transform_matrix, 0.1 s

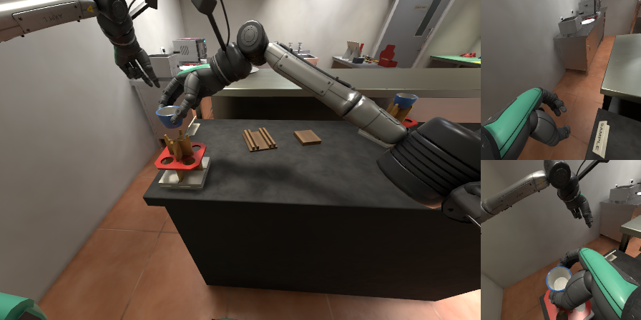R 449 216 1186, -55 49 -67, 66 75 1, 44, tips 15 16 124, 23 76 125, 6 75 125, -10 43 56, -22 42 51. L 658 376 1195, 23 -21 -95, -61 -79 2, 26, tips 15 -26 124, 24 -67 126, 6 -68 125, -10 -40 66, -22 -39 59. Base. Head 8 34. Camera 131 12 1333, 76 12 -64, 14 -99 -1
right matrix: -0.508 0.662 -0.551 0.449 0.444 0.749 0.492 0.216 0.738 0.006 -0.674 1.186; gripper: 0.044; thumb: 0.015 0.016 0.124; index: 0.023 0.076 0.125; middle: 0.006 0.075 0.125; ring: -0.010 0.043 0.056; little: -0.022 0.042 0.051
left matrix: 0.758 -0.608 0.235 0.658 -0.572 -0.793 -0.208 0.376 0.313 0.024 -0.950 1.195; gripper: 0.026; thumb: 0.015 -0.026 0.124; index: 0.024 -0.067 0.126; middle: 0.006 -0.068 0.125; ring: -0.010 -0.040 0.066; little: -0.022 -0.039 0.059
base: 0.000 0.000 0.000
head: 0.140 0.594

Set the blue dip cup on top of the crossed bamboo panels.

right matrix: -0.512 0.646 -0.567 0.440 0.433 0.764 0.479 0.216 0.742 0.000 -0.670 1.175; gripper: 0.030; thumb: 0.016 0.030 0.122; index: 0.023 0.070 0.124; middle: 0.007 0.069 0.123; ring: -0.011 0.042 0.056
left matrix: 0.758 -0.608 0.235 0.659 -0.572 -0.793 -0.208 0.376 0.313 0.023 -0.950 1.196; little: -0.021 -0.039 0.059
